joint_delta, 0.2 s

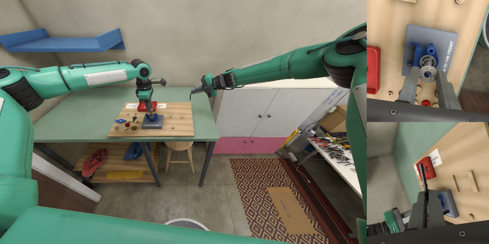R joints 117 11 -146 71 -141 -38 -14, 761 20 178, 21 84 -50, -11 -48 -87, 4. L joints 103 42 -104 91 100 -85 -36, 644 250 125, 0 0 -100, -99 -12 0, 27. Torso joints 580. Camera 138 10 535, 71 8 -70, 11 -99 0

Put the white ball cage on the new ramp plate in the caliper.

R499500500500500500499496 L497499496501498506501491 T501
